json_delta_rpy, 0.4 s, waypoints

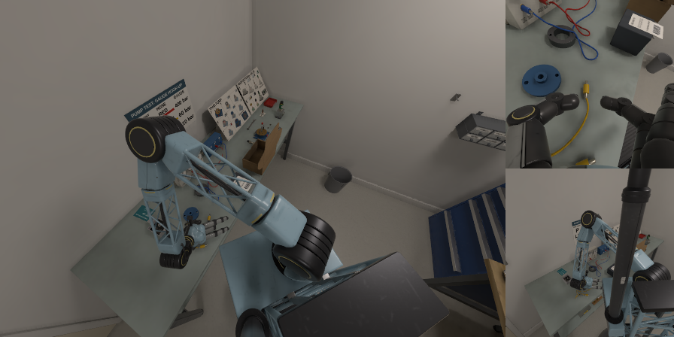R 405 298 76, 62 -40 -67, -44 -89 11, 33, tips 0 -29 158, 30 125 157, 0 28 160, -30 125 157. Base. Camera 8 176 986, 56 -23 -80, -38 -93 0

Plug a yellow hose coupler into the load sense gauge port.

{"arm": {"position": {"x": 19.3, "y": -10.7, "z": -40.7}, "rotation": {"roll": -0.1, "pitch": -0.1, "yaw": 0.7}, "grip": 0.18, "thumb": {"thumb_x": 0.0, "thumb_y": 2.2, "thumb_z": -0.5}, "index": {"index_x": 0.0, "index_y": -1.0, "index_z": 0.5}, "middle": {"middle_x": 0.0, "middle_y": -4.5, "middle_z": -1.0}, "ring": {"ring_x": 0.0, "ring_y": -0.5, "ring_z": 1.0}}}
